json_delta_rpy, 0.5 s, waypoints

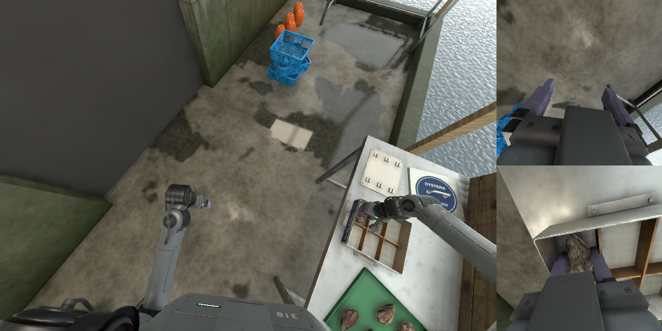R 347 -545 25, 0 0 -100, -41 -91 0, 44. L 304 246 109, 0 0 -100, 0 -100 0, 94. Base. Camera 216 6 870, 37 4 -93, 10 -100 0

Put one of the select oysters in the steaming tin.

{"right": {"grip": 0.62}, "left": {"position": {"x": -0.1, "y": 0.0, "z": -0.1}}, "base": {"forward": 0.0, "left": -0.1, "turn_left": 0.0}}
